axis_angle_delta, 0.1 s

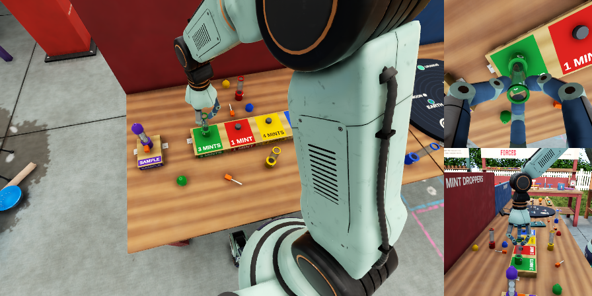R 446 155 139, -1 0 -100, -84 -55 1, 19, tips 0 -18 145, 15 9 146, -15 9 146. Base. Head -14 62. Camera 34 195 685, 45 -11 -88, -24 -97 0

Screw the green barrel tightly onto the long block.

position: 0.0 0.0 0.2; rotation: 0.00 0.00 1.00 9.5; gripper: 0.4; thumb: 0.0 2.1 -1.2; index: -2.7 -1.5 -2.0; middle: 2.7 -1.5 -2.0
base: 0.0 0.0 0.0
head: 0.1 0.0
